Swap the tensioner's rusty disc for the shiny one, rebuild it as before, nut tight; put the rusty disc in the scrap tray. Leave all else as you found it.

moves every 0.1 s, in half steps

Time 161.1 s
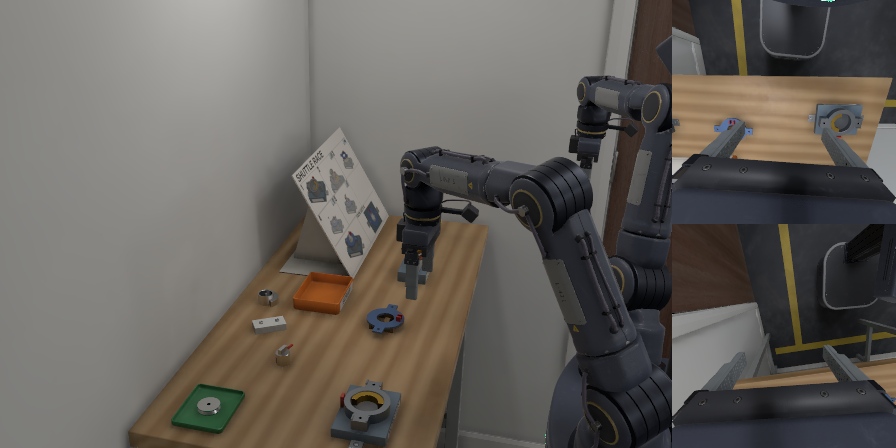C523 R646661676500600500466500406110e657593599 L539670573500600500466500406110e577599505

R500498497 L500498497
R492498491 L510498493
R480498481 L525498488
R459498464 L546498480
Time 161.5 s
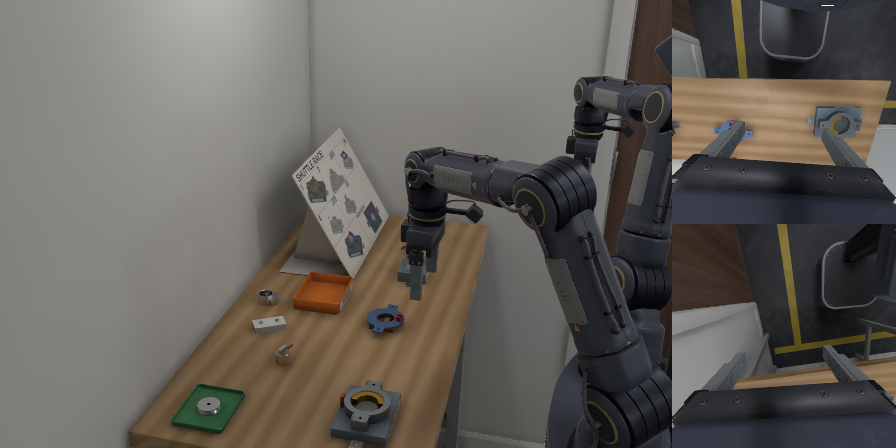C523 R643661674500600500466500406110e658593598 L542670571500600500466500406110e578598504

R436498450 L566498472
R421498440 L578498470
R414498435 L581498470
R411498432 L568500474
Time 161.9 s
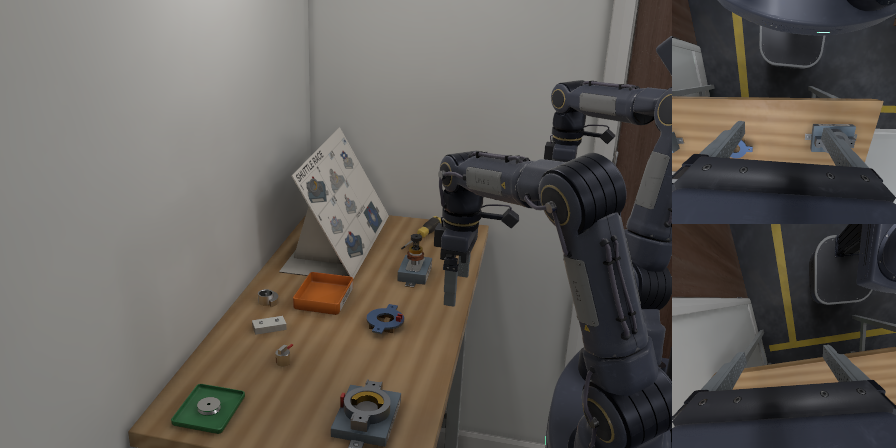C523 R626661662500600500466500406110e662592593 L558670566500600500466500406110e585594496

R411498432 L549500480
R410498430 L529498487
R411498432
R408498432
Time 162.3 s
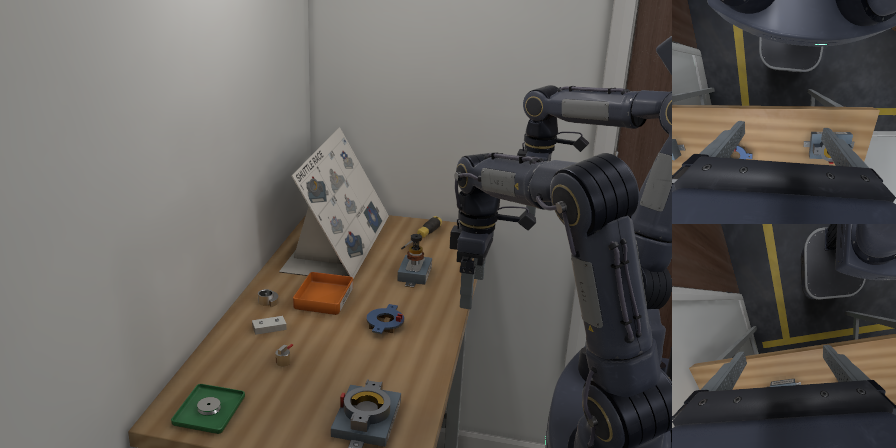C523 R608661648500600500466500406110e663593593 L563670564500600500466500406110e588593492

R410498433
R411498435
R411500432
R408498432
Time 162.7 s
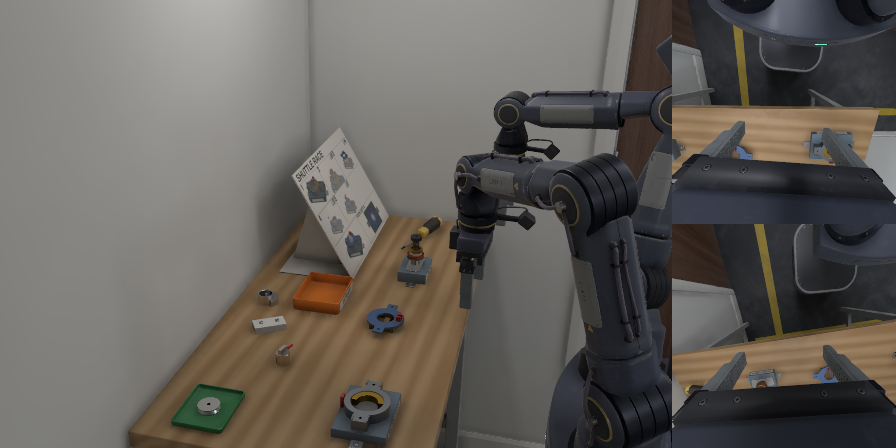C523 R589661635501600500466500406110e660594600 L563670564500600500466500406110e588593492

R413498433
R413498433
R419500438
R433500450
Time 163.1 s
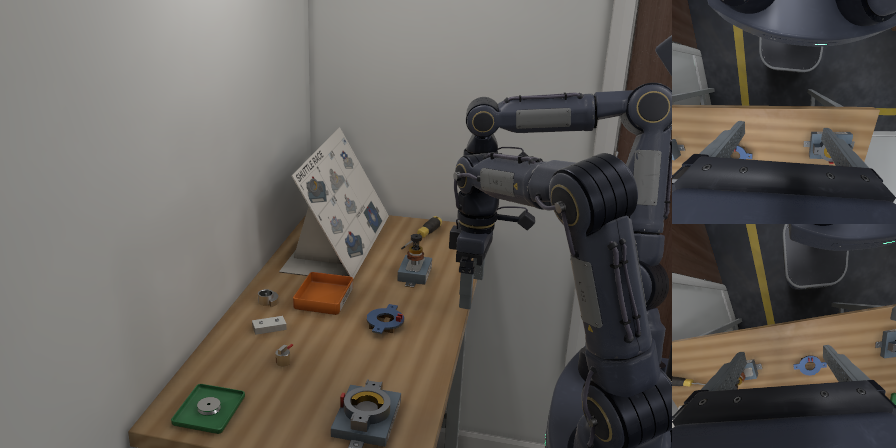C523 R572661622501600500466500406110e650595610 L562670564500600500466500406110e588593492

R452498462
R474498478
R491498490
hold
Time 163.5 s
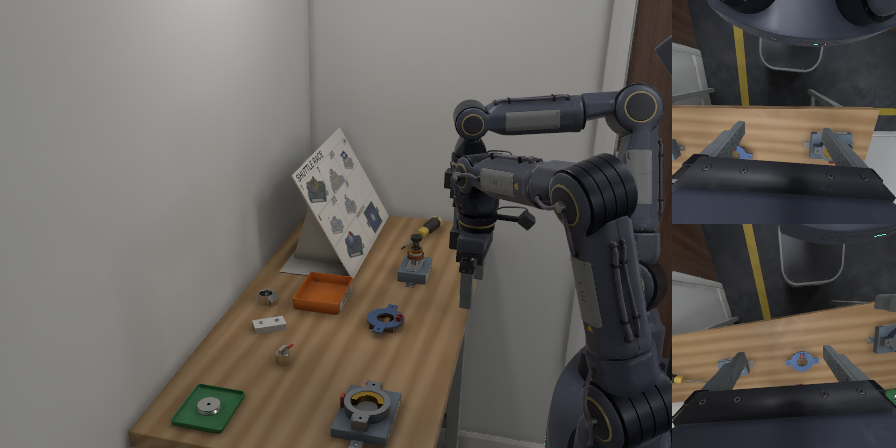C523 R566661618500600500466500406110e644596613 L563670564500600500466500406110e588593492

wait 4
R503498497 L503498497
hold
hold
R502498496 L502500496
hold
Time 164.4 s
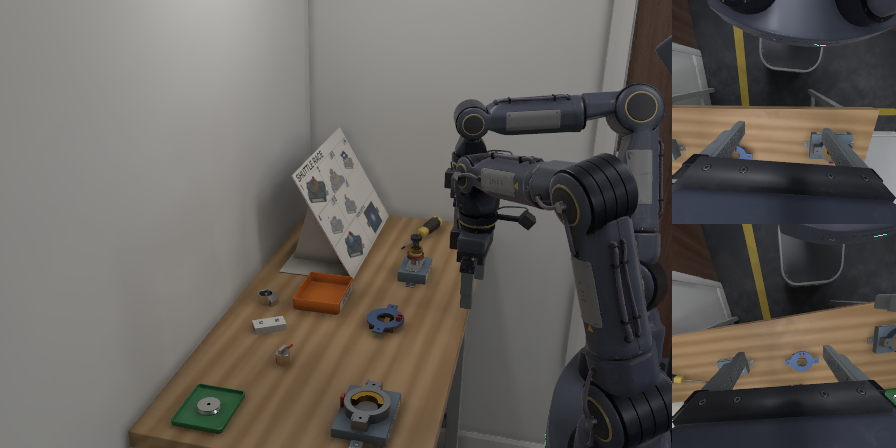C523 R567661618500600500466500406110e645596613 L563670564500600500466500406110e588593492

B501499500
B505494500
B512484500
B520473500
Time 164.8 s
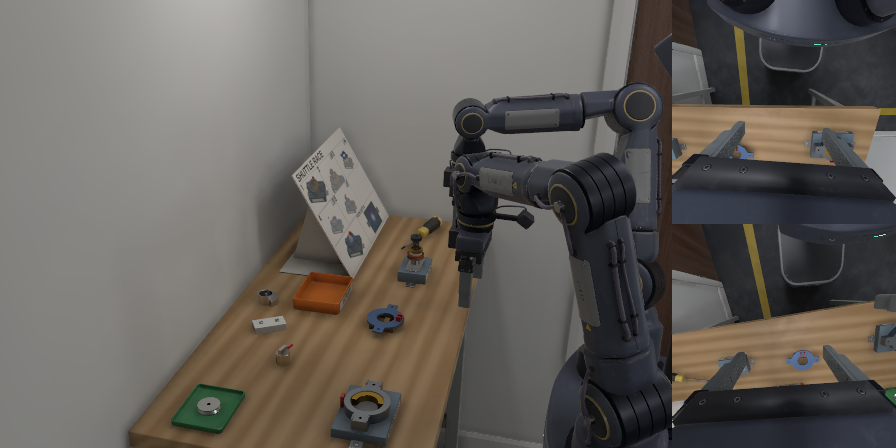C523 R566661621500600500466500406110e643596616 L562670566500600500466500406110e587593495

L500500506500500500500 B527464500
R501500504 B533456500
B537450500
B539448500
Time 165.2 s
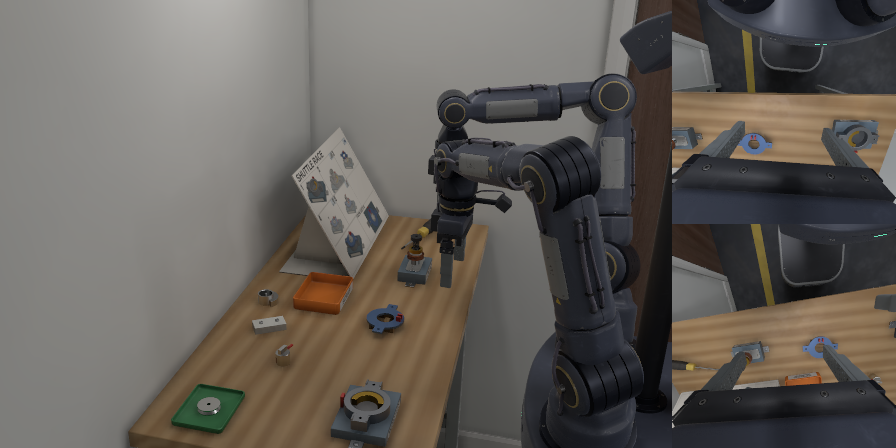C523 R559661642500600500466500406110e637596637 L555670587500600500466500406110e581593515

B540447500
B538449500
L503498497 B535453500
B530460500
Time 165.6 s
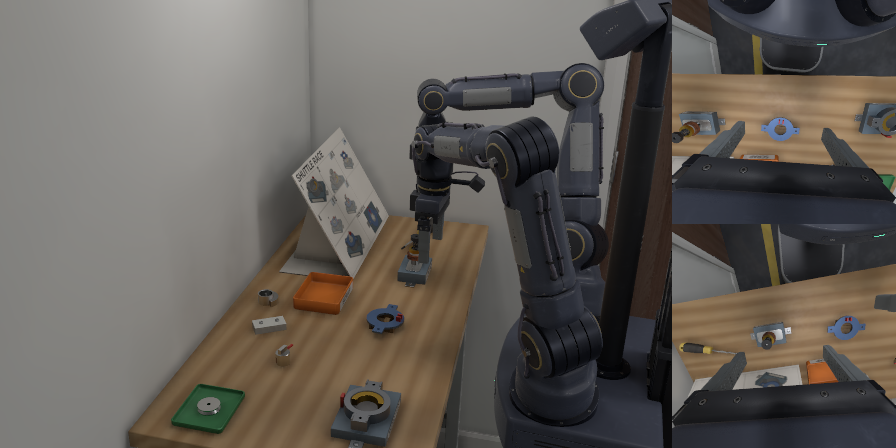C523 R552661667500600500466500406110e630596661 L548670613500600500466500406110e573593540

B524468500
B516479500
B508490500
hold
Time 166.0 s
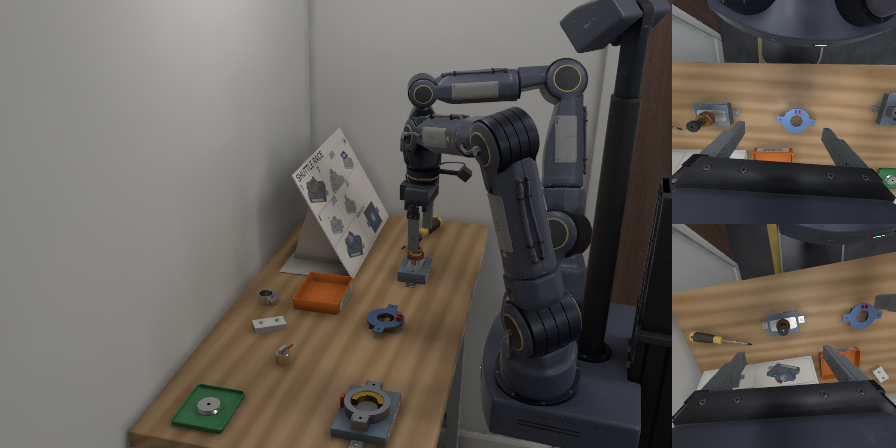C523 R548661679500600500466500406110e626596673 L544670624500600500466500406110e569593551

hold
hold
hold
R500516500500502500460
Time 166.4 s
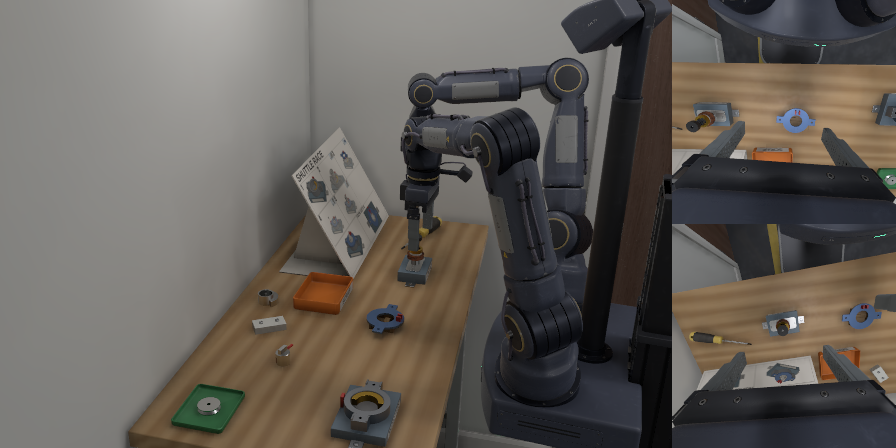C523 R548661678500600500466500406110e626596673 L544670624500600500466500406110e569593552

R501536499500504500460 L502498496
R501566501500506500460
R500586503500508500460
R500594503500508500460
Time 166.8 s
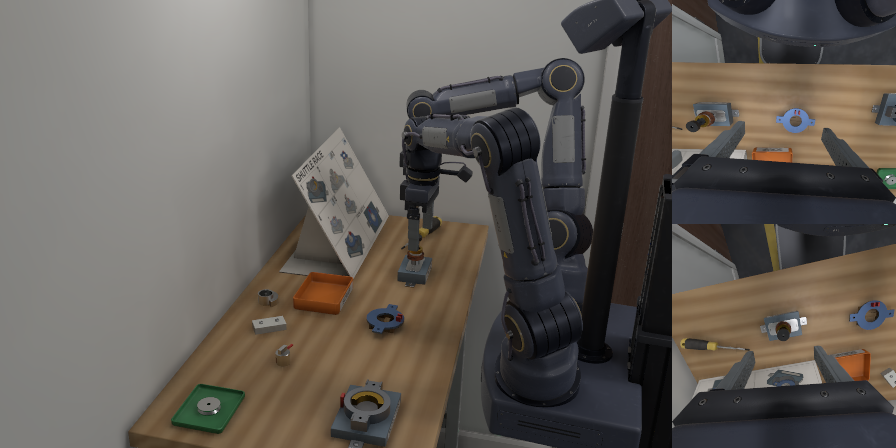C523 R548673679500600500462500407077e624597675 L544670623500600500466500406110e569593551

R501590501500508500469
R503574500
R503546500
R501522499
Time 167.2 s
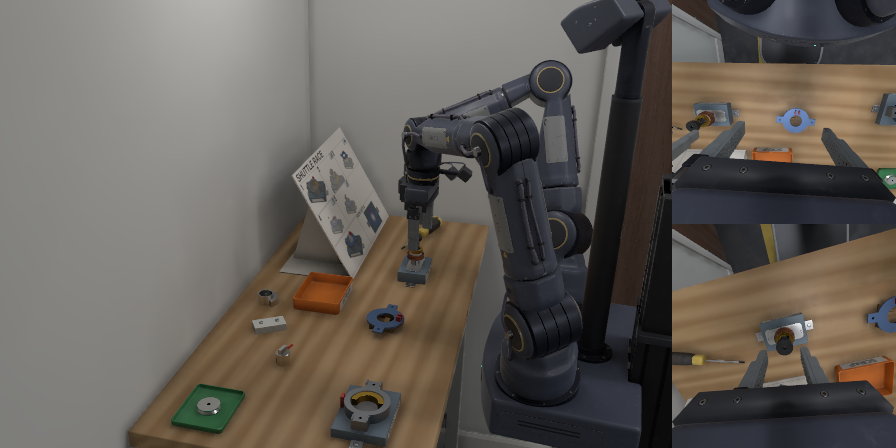C523 R548689679501600499459500409046e620599678 L544670624500600500466500406110e569593551

R501506499501500501500
hold
hold
R502512496
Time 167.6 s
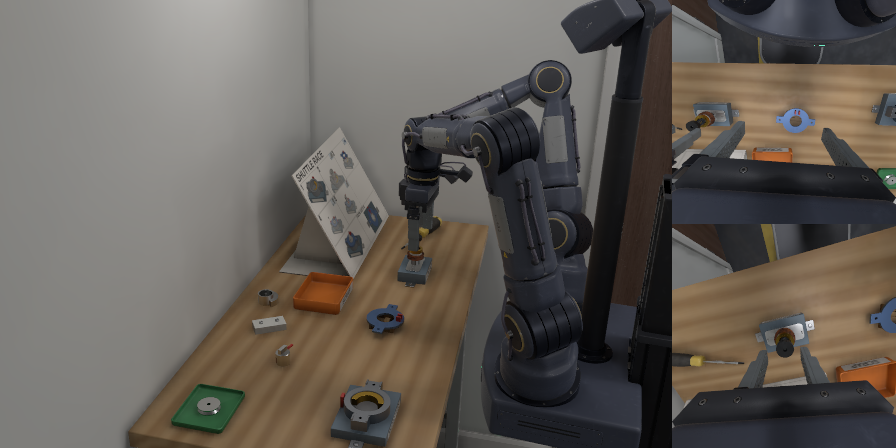C523 R548690679500600500459500409046e619599678 L544670623500600500466500406110e569593551

R502526496
R500530497
R500524497
R503512497
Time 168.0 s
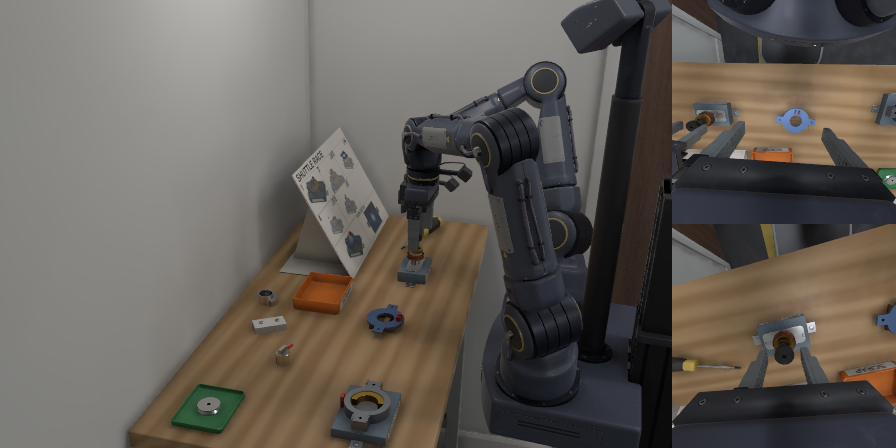C523 R548695679500600500459500409046e617600679 L544670623500600500466500406110e569593551

hold
R501498499
R500498497500500500471
hold
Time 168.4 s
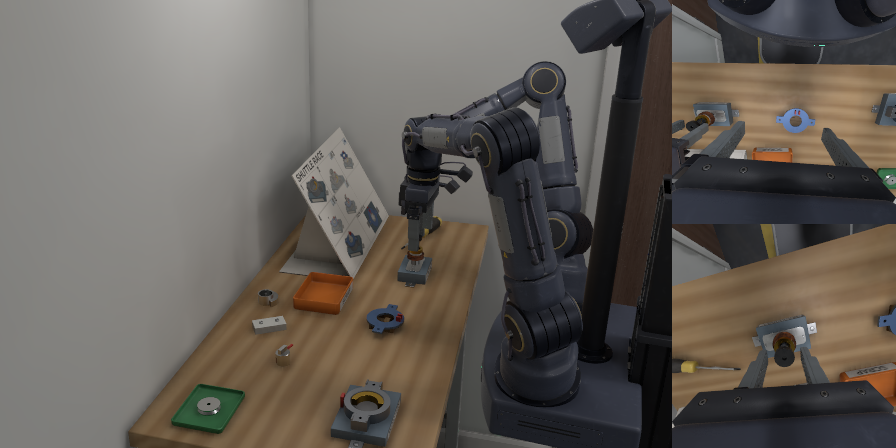C523 R548696679500600500459500409046e617600679 L544670623500600500466500406110e569593551

hold
hold
hold
hold
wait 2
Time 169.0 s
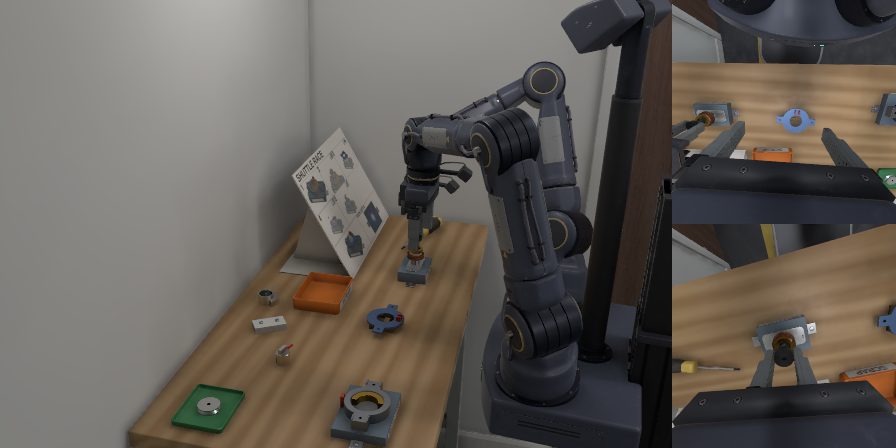C523 R548696679500600500459500409027e617600679 L544670623500600500466500406110e569593551

R500498500500454500500
R500498500500408500500
R500498500501382501500
R500498500499382501500
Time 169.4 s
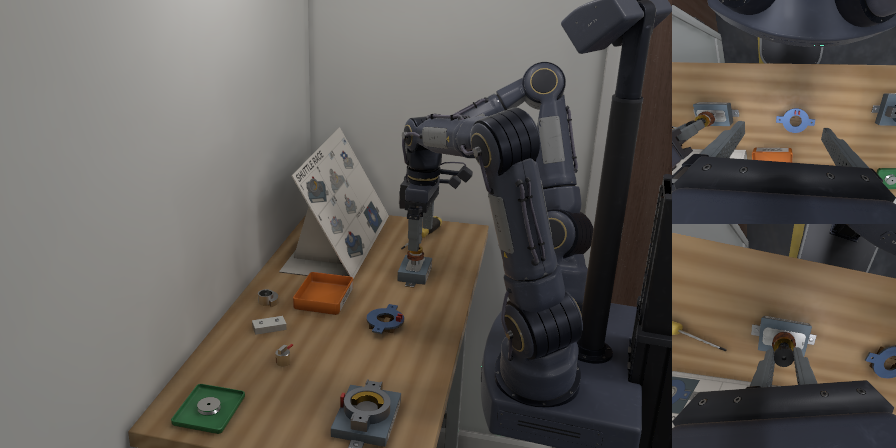C523 R548696679500600500510500401027e617601681 L544670623500600500466500406110e569593551

R501498499500386500500e505510517
R501498499500384500500
R501498499500386500500
R501498499500382500500
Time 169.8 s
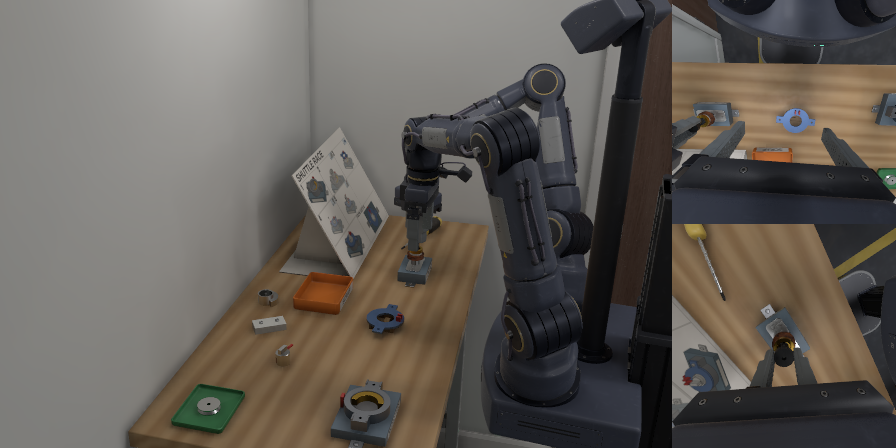C523 R548696679500600500580500440027e618602684 L544670623500600500466500406110e569593551

R501498499500384500500
R501498499499384501500
R501498499499386501500
R501498499500382500500
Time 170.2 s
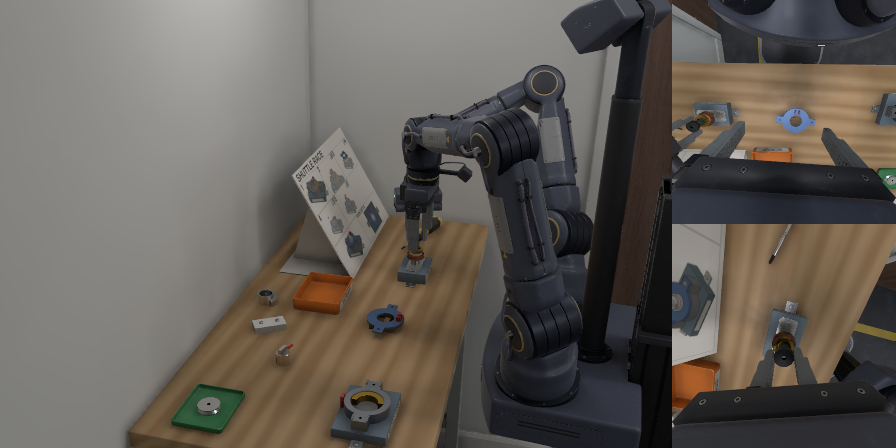C523 R548696679500600500598500518027e619604686 L544670623500600500466500406110e569593551

R501498499500384500500e502514523
R501498499500384500500
R501498499500384500500
R501498499499392501500
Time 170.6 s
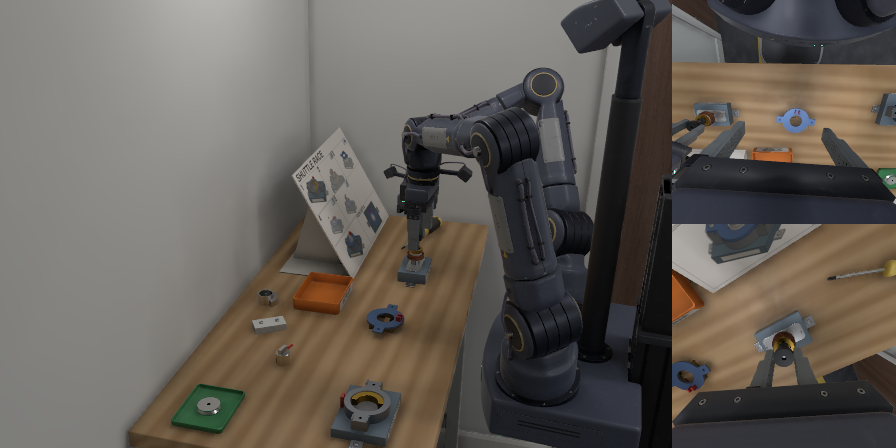C523 R548696679501600500554500584027e619607690 L544670623500600500466500406110e569593551

R501498499499430501500
R501498499500470500500
hold
hold
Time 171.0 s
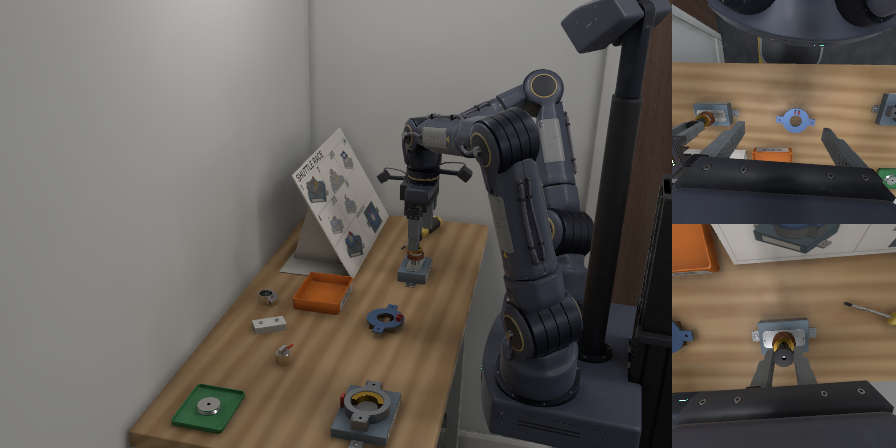C523 R548696679500600500524500597027e619608692 L544670623500600500466500406110e569593551

R501498499500502500510
hold
hold
hold
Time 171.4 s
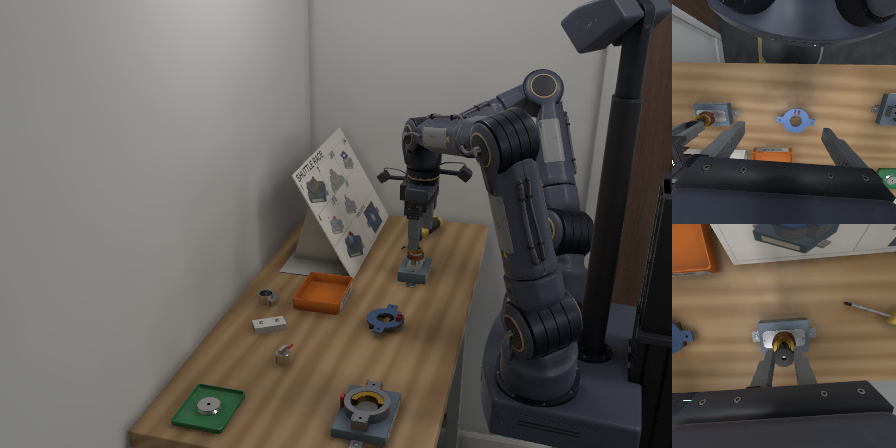C523 R548696679500600500525500597027e619608692 L544670623500600500466500406110e569593551

hold
hold
R501500499500508500500
R501500499500546500500
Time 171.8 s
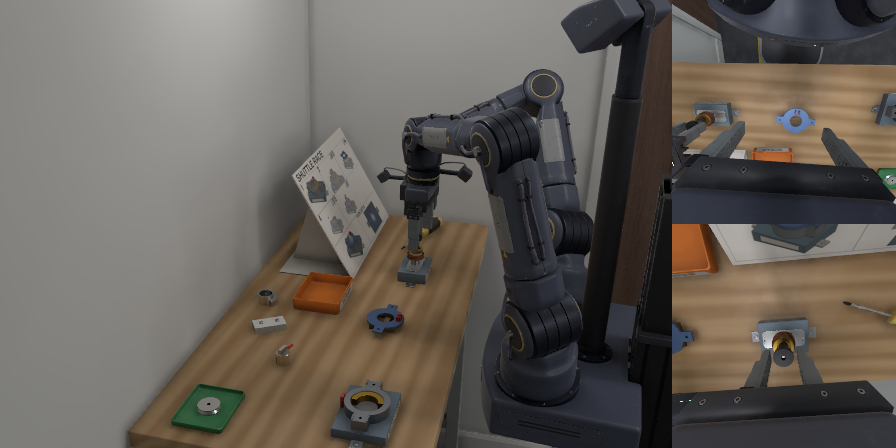C523 R548696679500600500527500596037e619608692 L544670624500600500466500406110e569593551

R501498499500588500500
R502498496501610501500e498488483
R502498496501616501500
R501498499500614500500
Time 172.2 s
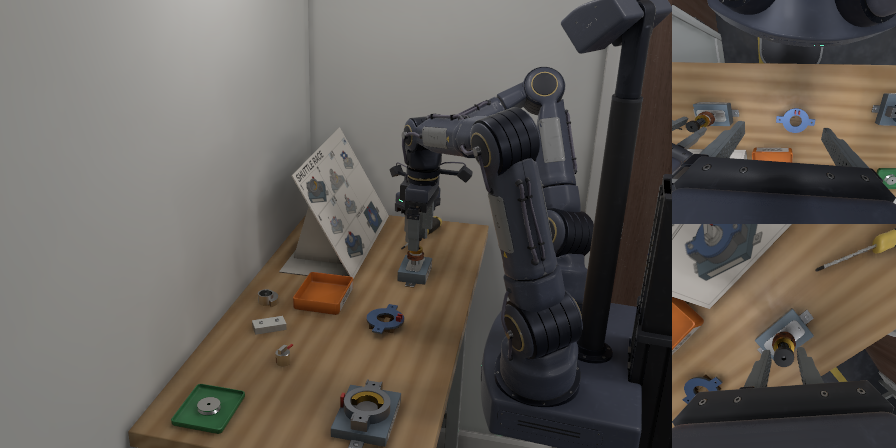C523 R548696679500600500583500556037e619605688 L544670623500600500466500406110e569593551

R501498499500618500500
R500498497500618500500
R500498497500618500500
R501498499500614500500
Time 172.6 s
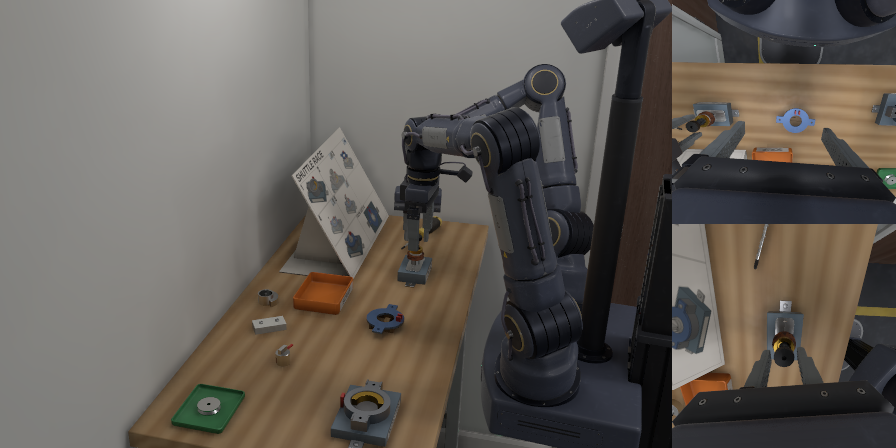C523 R548696679500600500597500476037e618603684 L544670623500600500466500406110e569593551

R501498499500616500500
R503498497500616500500
R501498499500618500500
R501498499500618500500
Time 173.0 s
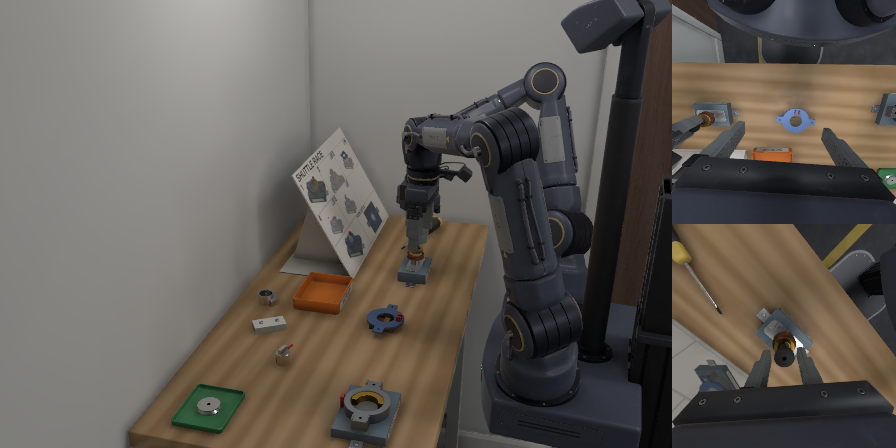C523 R548696679499600500548500412037e618601681 L544670623500600500466500406110e569593551

R501498499500616500500e494500497
R501498499500618500500
R501500499500616500500
R500498497500616500500
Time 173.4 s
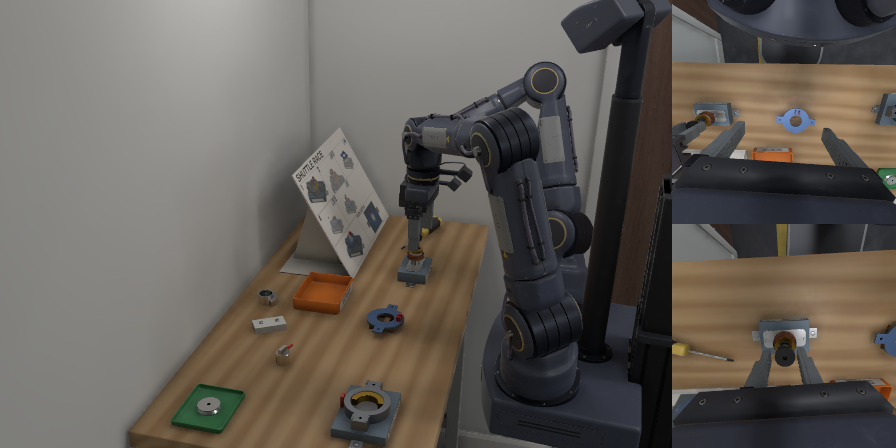C523 R548696679500600500467500405037e617600680 L544670624500600500466500406110e569593551

R502498496500616500500
R501498499500614500500
R501500499500614500500
R501498499500616500500
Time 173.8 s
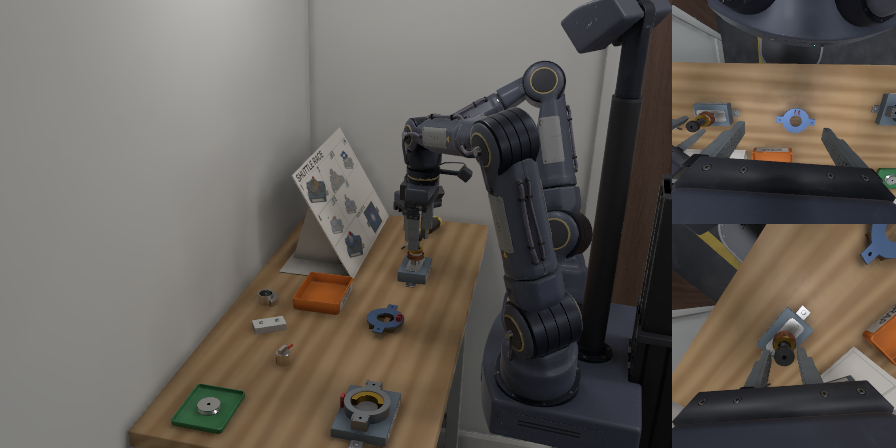C523 R548696679500600500409500459037e616599678 L544670623500600500466500406110e569593551

R502498496500618500500
R501498499500616500500
R501498499500616500500
R501498499500618500500
